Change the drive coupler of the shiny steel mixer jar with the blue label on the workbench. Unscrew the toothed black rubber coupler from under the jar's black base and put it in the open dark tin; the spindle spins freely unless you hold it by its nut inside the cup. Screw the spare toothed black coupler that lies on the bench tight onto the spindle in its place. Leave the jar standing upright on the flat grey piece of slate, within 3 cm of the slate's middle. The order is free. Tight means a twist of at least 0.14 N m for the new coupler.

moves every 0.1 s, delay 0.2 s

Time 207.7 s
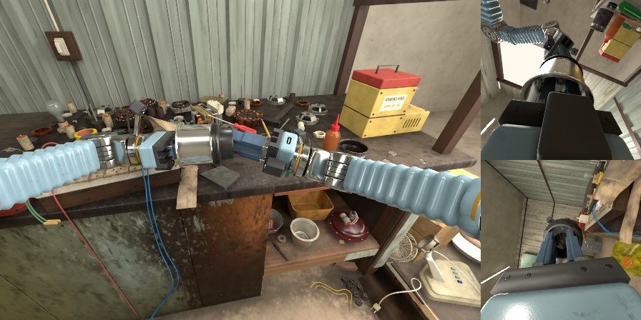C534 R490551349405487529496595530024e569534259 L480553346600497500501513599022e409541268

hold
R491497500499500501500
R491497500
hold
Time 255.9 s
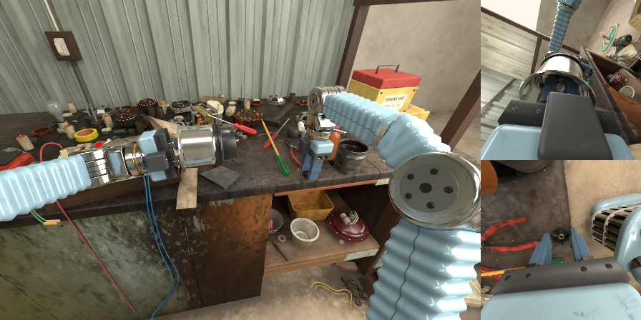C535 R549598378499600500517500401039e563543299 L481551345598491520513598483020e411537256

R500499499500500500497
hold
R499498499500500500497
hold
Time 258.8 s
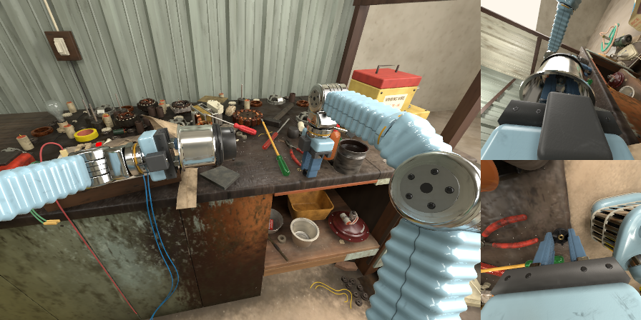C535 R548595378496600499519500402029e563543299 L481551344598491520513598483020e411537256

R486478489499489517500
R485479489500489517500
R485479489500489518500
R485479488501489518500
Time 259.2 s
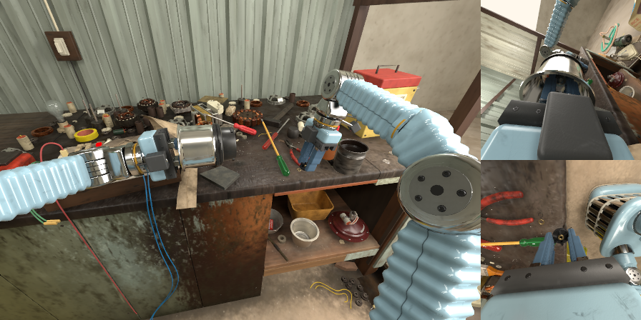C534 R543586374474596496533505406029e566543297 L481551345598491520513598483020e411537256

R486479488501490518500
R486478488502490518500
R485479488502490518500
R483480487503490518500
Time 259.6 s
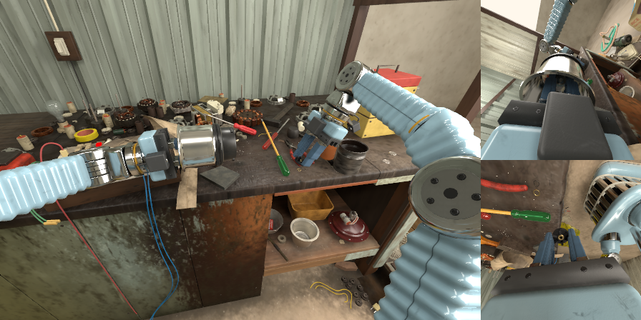C534 R537578369451587493544517412029e568543295 L481551345598491520513598483020e411537256

R482483487504491518500
R482483486504492518500
R482483485504492518500
R482484486505492518500
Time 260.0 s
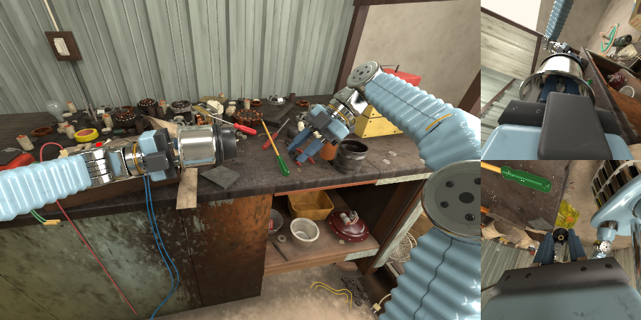C535 R530571365434575489549532419029e570542293 L481551345598491520513598483020e411537256

R482484486506493519500
R481484485506493519500
R482484485506494519500
R482483486507495518500
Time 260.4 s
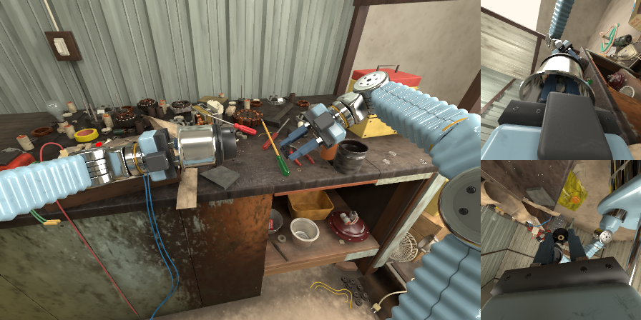C534 R522565358417553486546553428029e572540287 L481551345598491520513598483020e411537256

R482483486507495519500
R480483486507495519500
R477485487507496519500
R472486488508497518500
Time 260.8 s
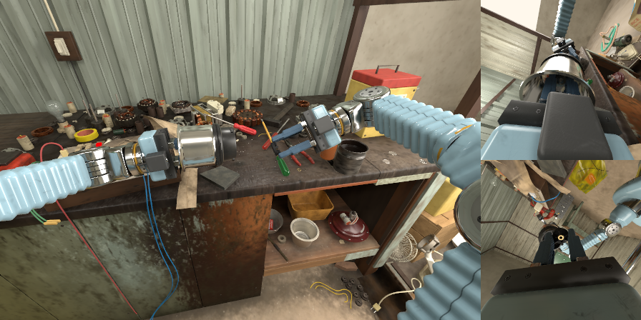C534 R514558353406531484534570437029e572539283 L481551345598491520513598483020e411537257

R468487489508498518500
R467488490507498518500
R474490492506499514500
R482493495504500509500
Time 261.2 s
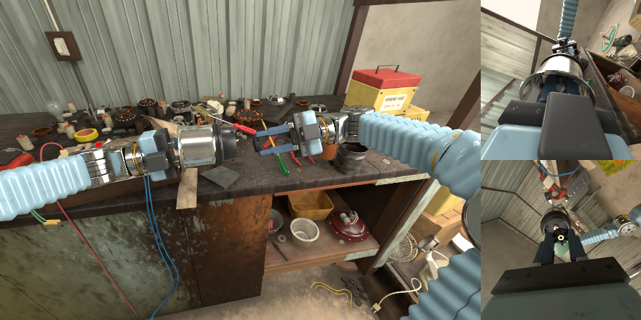C534 R501553349402507482516583447029e571538281 L481551345598491520513598483020e411537257

R490495496502500505500
hold
hold
hold
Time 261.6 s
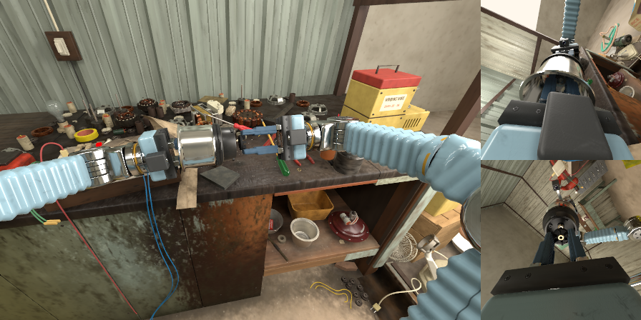C534 R496552348402499482509586450029e570538281 L481551345598491520513598483020e411537257

R495499499
R489500498
R487500497
R488499497
R488498497
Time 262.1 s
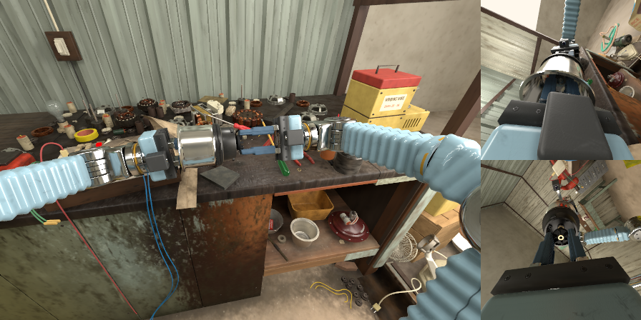C534 R494552348402499482509586450029e570538281 L481551345598491520513598483020e411537257

R488498497
R490499497
R491499497497500499500 L501498499504500500500
R492499497478500496500 L503498499522500504500
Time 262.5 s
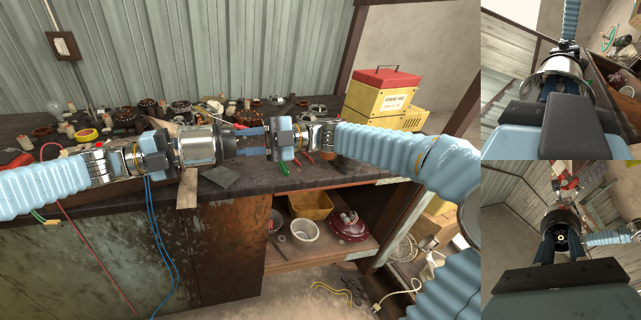C534 R489552347402499482509586450029e569538282 L481552345598491520513598483020e411537257

R494498497457500492500 L504498499543500508500
R495498497446499490500 L505498499554500509500
R495498497444499490500 L505498499557500510500
R495499497443500490500 L505498499557500510500
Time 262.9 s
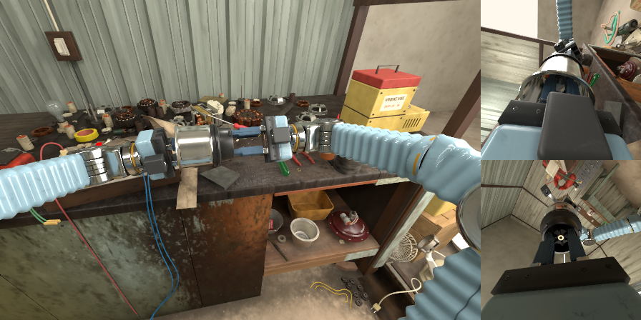C534 R488552347402499482514559421029e569538282 L480552345598491516505598522020e410538259

R496498497443500490500 L506498499556500510500
R496498497443500490500 L506498499557500509500
R495498497443500490500 L505498499557500509500
R495498497443500490500 L505497499557500510500
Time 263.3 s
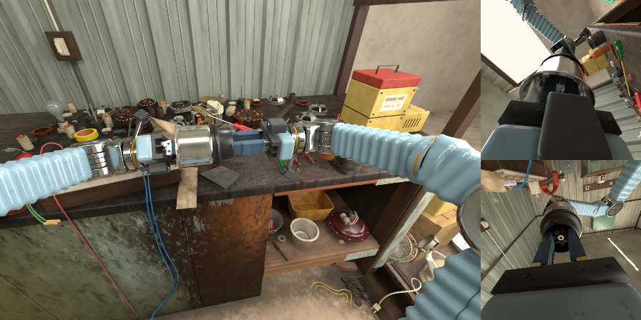C534 R488552347402499483517482403029e569538281 L480552345599496510494552585020e410538262

R496498498443500490500 L505497499557500510500
R496499498443500490500 L506497500557500510500
R496499498444500489500 L505497500557500510500
R495499497444500489500 L505497499557500509500
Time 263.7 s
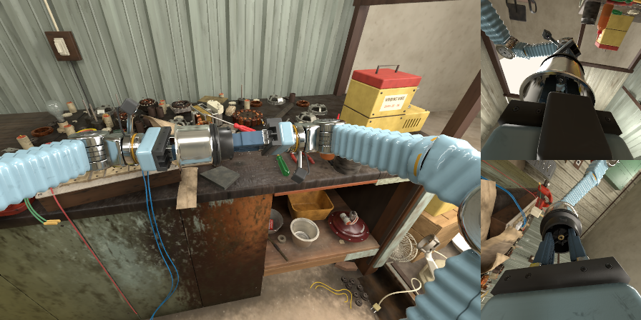C534 R488552347401499483510416447029e569537281 L480552345600503509492474596020e410538261

R495499497443500489500 L505496498557500509500
R496499497442500490500 L505496499557500510500
R496499498442500490500 L505496499558500510500
R496499498443500489500 L505496499557501510500
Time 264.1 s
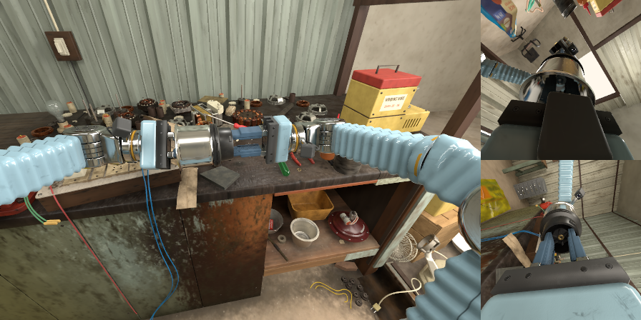C534 R488552347401500483497401514029e569537281 L480552345599508513499418557020e410538259

R496499498444500489500 L505496498556501510500
R496499497443500489500 L505496498557501510500
R496499498443500490500 L505496498557500510500
R496499498443500489500 L505496498558500510500
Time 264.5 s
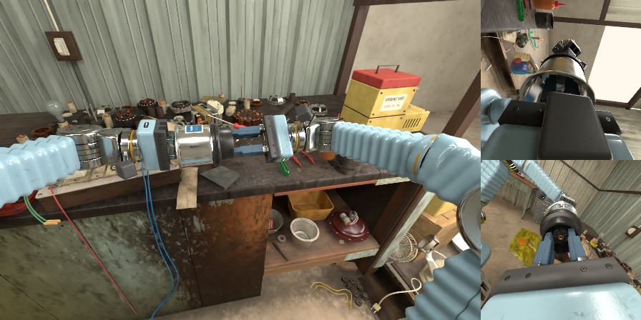C534 R488552347402501483484452586029e568537281 L480552345597509521515405471020e411536254

R496499498444500489500 L505497498557501510500
R496499498443501489500 L505497498556501510500
R496499498442501489500 L505497498557500510500
R496499498443500489500 L505497497557500510500
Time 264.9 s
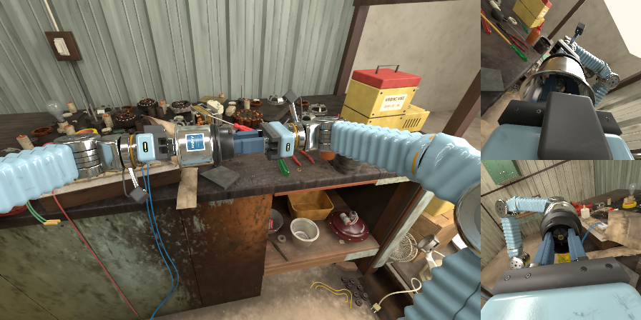C534 R488552347402501482483531593029e568537281 L480552345596504526525458413020e411536252

R496499498444500490500 L505497498557500511500
R496499498443501489500 L505497498557500511500
R496499498447501490500 L505497498553500510500
R496499497465500493500 L505498498535500506500
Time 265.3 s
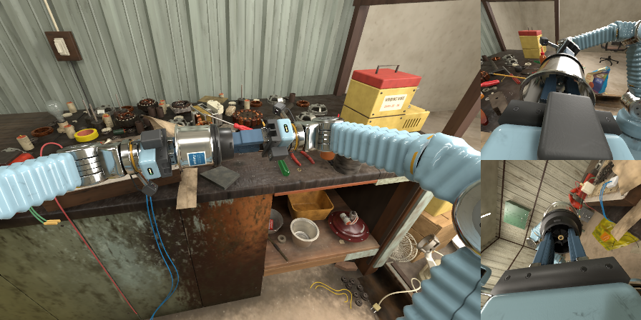C534 R488552347402500481491586550029e568537282 L480552345596498527526528408020e411536252

L505498499514500502500
hold
hold
R499498498 L504497499
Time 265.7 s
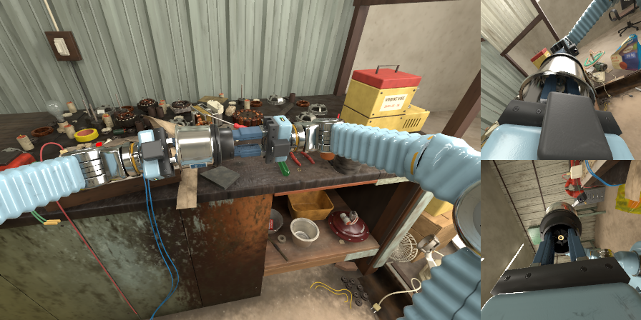C534 R488552347402500482500600502029e568537282 L480552345597493524522571433020e410537254

R502498499
R504499499
R505499499
R504499499
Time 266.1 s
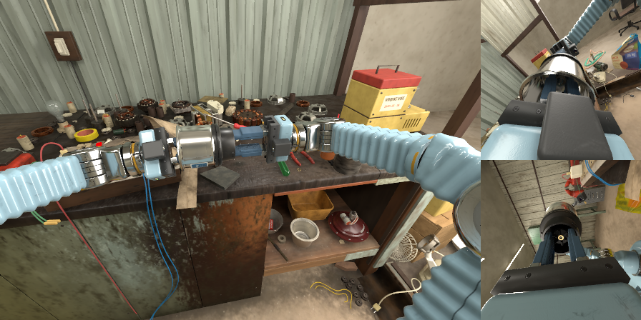C534 R489552347402500481499600502029e568537281 L481551345597493524522571433020e410537254

hold
R502499500
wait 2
R500499499500500499514
R499499499
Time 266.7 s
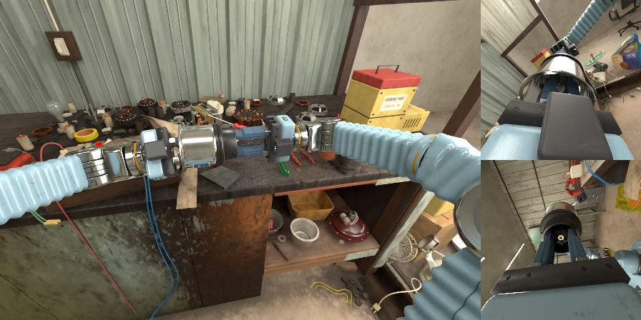C534 R490552347402500481499600502029e568537281 L482551345597493524522571433020e410537254

R499499499500500500497
hold
hold
hold
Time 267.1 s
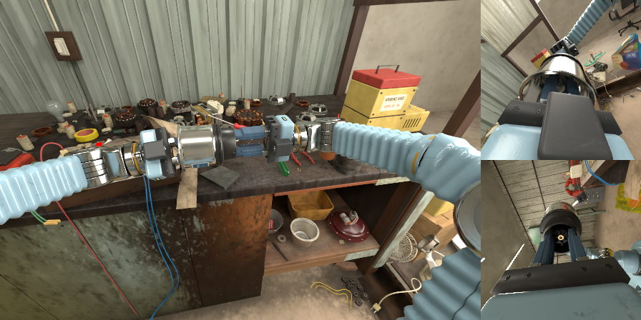C534 R489552347402500482499600501030e568537281 L481551345597494524521571433020e410537254

R502499499
R505499500
R507499501500500499503
R508499501500500499490 L499498499
R507499501500500500497
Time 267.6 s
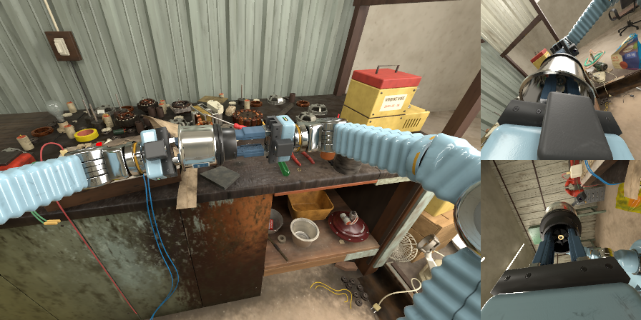C534 R490552347402500481500600501032e568537281 L482551345597494524521571433020e410537254

hold
R500498499500500500505
hold
hold
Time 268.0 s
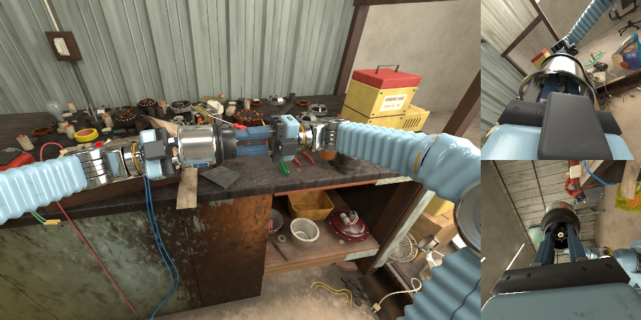C534 R492552347402500481500600501031e568537281 L481551345597493524522571433020e410537254

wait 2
R502499499500500500493
R504499499504500501486 L500498499497500499500
R504499499522500504500 L500498499478500496500
R501498499543500508500 L500498499458500492500
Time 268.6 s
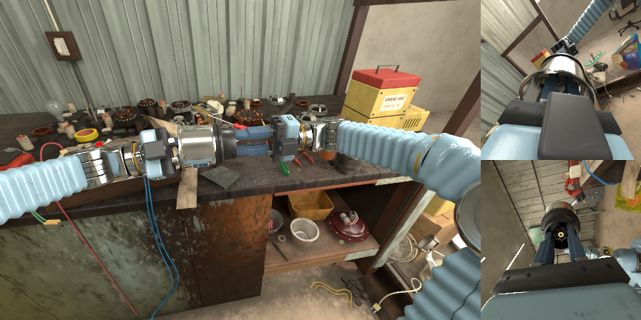C534 R493552347402500481499600503017e569537281 L481551345597493524522570432020e410537254

R500498499553500510500 L500498499447500490500
R500498499555500510500 L500498499445500490500
R500499499557500510500 L500498500444500490500
R499499499556500511500 L500497500445500489500
